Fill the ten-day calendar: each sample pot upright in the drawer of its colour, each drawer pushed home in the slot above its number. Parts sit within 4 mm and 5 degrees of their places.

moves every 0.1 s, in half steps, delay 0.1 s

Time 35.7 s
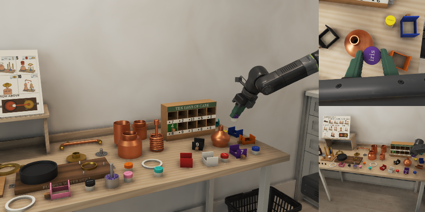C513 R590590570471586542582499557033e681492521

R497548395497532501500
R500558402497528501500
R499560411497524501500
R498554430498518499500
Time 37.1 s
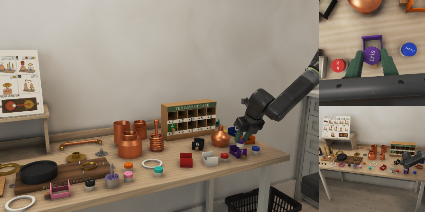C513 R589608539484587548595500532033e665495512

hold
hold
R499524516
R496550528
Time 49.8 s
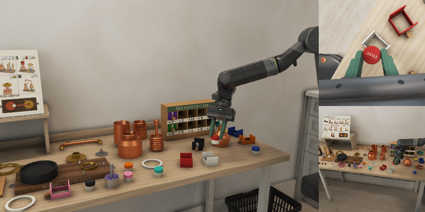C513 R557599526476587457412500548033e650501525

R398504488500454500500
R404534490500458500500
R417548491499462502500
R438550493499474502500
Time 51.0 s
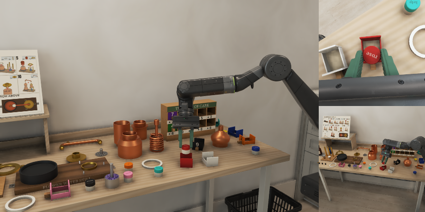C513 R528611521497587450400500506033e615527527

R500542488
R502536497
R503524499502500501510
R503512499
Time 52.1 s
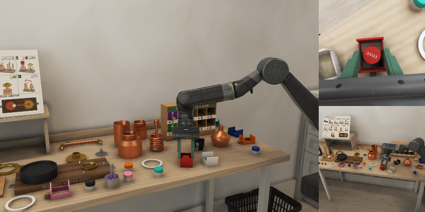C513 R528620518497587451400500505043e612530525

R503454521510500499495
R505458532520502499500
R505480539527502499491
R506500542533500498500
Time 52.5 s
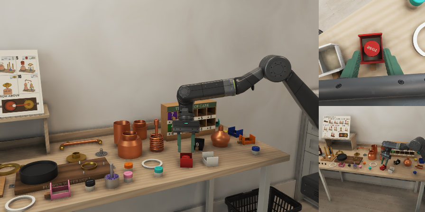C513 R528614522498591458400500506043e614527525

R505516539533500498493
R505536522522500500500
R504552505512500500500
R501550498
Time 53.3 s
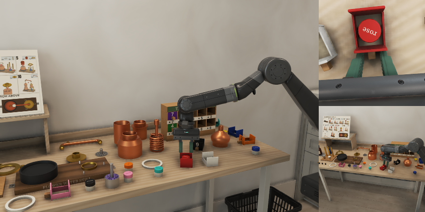C513 R529625529499598479400500506030e612529522

R503498499500500500470
hold
hold
hold
hold
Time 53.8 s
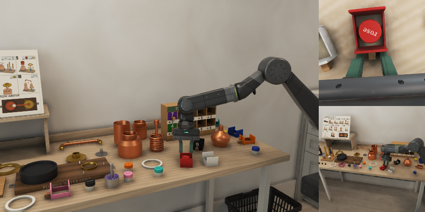C513 R529625529499598479400500506024e612529522

hold
hold
hold
R499466509500514500500
R496436521500530500500
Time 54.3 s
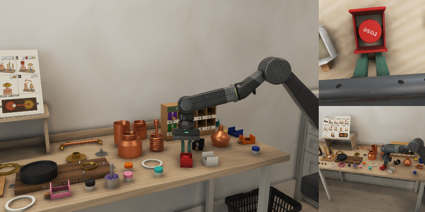C513 R529625529499598479400500507013e612529522

R493426536500548500500
R490438544500560500500
R490446544500564500500
R493452543500564500500
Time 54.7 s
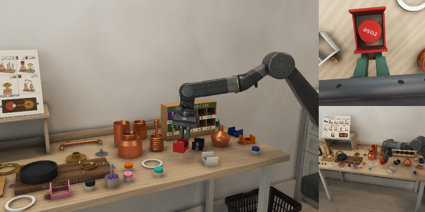C513 R527611537491598481410500543013e617524524

R496460543500564500500
R500466540502560501500
R505474539502558501500
R510478540500556500500
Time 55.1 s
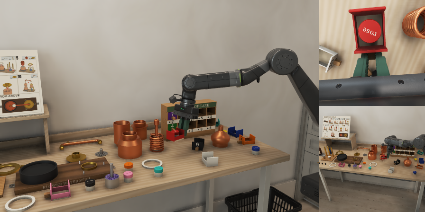C513 R526603546484598487438500579013e621521527

R513482539500556500500
R514488538500554500500
R516490537500554500500
R518492538500554500500
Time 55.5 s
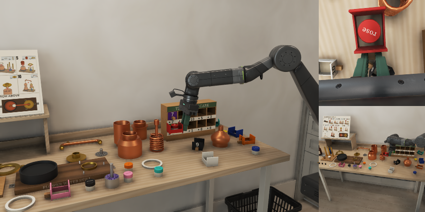C513 R528600555480598495475500597013e624518528

R521496538502554501500
R524498537502556501500
R525500538500556500500
R528504537500558500500
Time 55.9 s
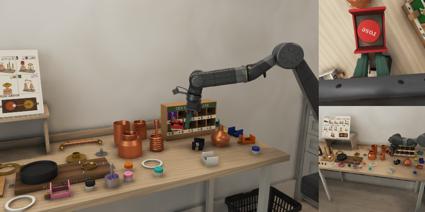C513 R532600563480598504516500599013e627515530

R532508538500560500500
R536510536500562500500
R542516535502562501500
R549524532502564501500
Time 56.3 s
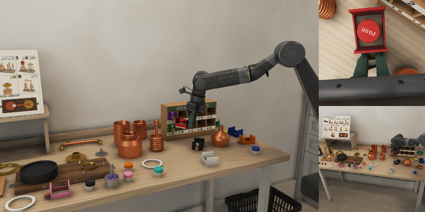C513 R539602571483598512557500582013e629514531

R556534527500566500500
R559540527500562500500
R546534532500546500500
R529526536500528500500
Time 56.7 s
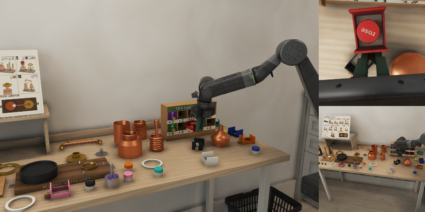C513 R551611578490598518589500546013e632512533

R512514525500512500500
hold
hold
hold
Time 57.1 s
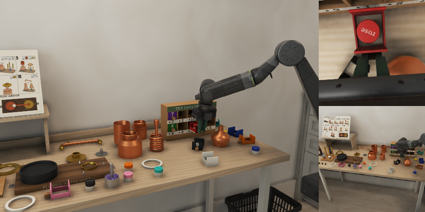C513 R552613582492598519591500541013e631513535

hold
hold
hold
R502498497
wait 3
R499498509
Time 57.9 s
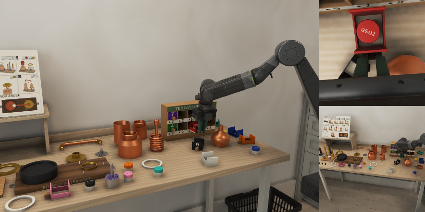C513 R552613581492598519591500541013e631513534

R495498518
R494498524
R492496523
R492496523
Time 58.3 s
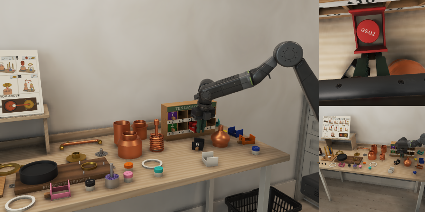C513 R551613585492598519591500541013e630514536

R491498525
R491498528
R491498528
R491498528
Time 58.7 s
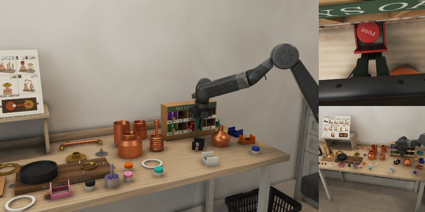C513 R549613590492598519591500541013e628517539

R491498525502502501510
R496498517502502501508
R500498507
R503498502500500500500
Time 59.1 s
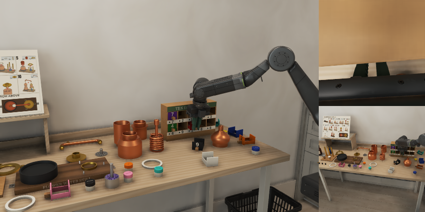C513 R547613594491598519591500541013e626519541

R503498499502500501500
R501498498514500507500
R501496498528500511500
R503494499533500515500
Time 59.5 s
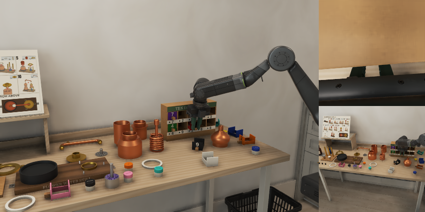C513 R547613595490597523591500541021e627518540

R502496501533500515500
R499496504522500510500
R496498509
R493498517
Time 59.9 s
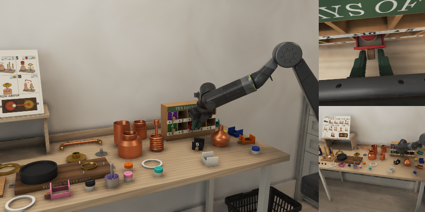C513 R546612595481588543591500541021e629515536

R493498522
R493500522
R494500520
R497498512
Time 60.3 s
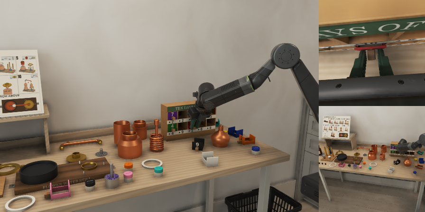C513 R545612598481588543591500541021e628516537

hold
hold
hold
R515488474497492501505
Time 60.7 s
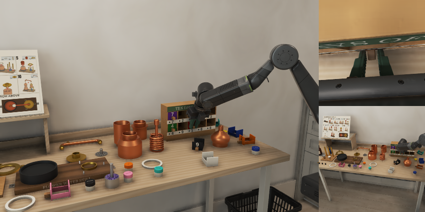C513 R544612600481588543591500541021e627517538

R533474445496482499512
R553446434493464496500
R564426439488448492517
R573422443486436488500
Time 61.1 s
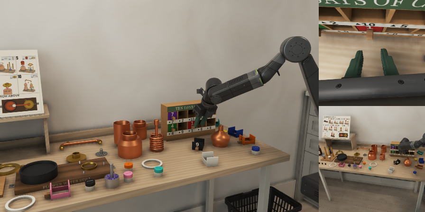C513 R552605589475590536582500557039e636510534

R578430443487430487506
R582448441489428483500
R583464439490426482506
R583482439492426480500
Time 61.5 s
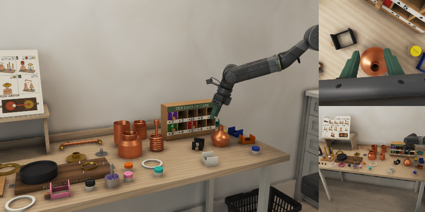C513 R568592577472595515544499590051e657498529

R584492441493426481500
R585506439496426481500
R585520439499426480500
R583538439503426481500
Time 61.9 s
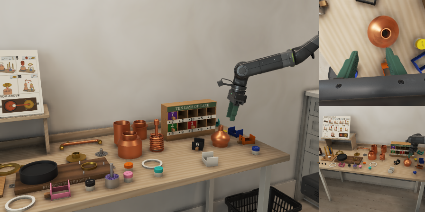C513 R586592565482598499491499600051e669494526

R582552441506428480500
R578564443507434483500
R573570447506442487500
R558562459505456492500
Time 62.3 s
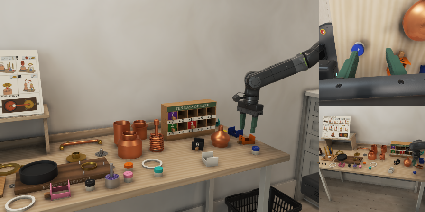C513 R602604552496600498443499582051e674493522

R540546471504472493500
R520526487
R508508496
R502500501500500500500
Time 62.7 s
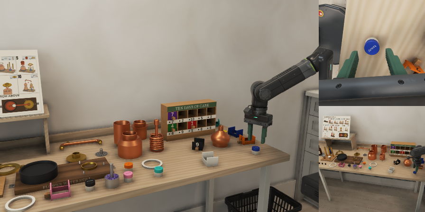C513 R610612547500600500430500571051e674493521

hold
R502504501
R502524501
R503544502500500500497
R502546501
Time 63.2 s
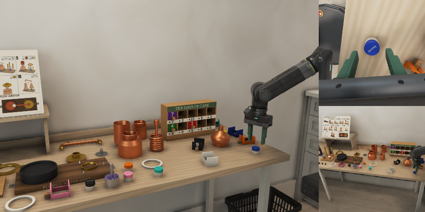C513 R610614547500600500430500571051e673493521

R500536500499500502500
R501520498
hold
hold
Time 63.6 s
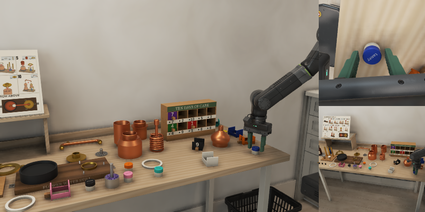C513 R610622547500600500430500571048e666495522

R502498501500500500480
hold
hold
hold
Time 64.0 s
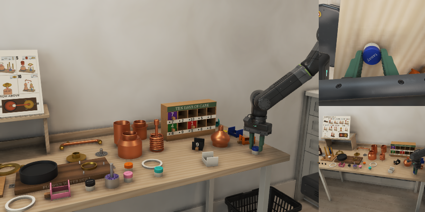C513 R610622547500600500430500571033e666495522

R500500500500500500495
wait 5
R502500501
hold
hold
R500470514500492500500
R497440529500482500500
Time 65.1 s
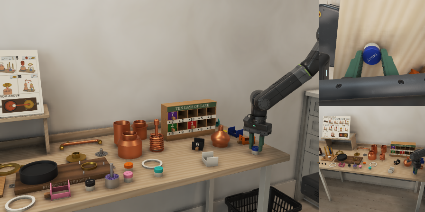C513 R610622547500600500430500571033e666495522

R494426556500466500500
R490430582500450500500
R486446601500438500500
R486464608502432501500
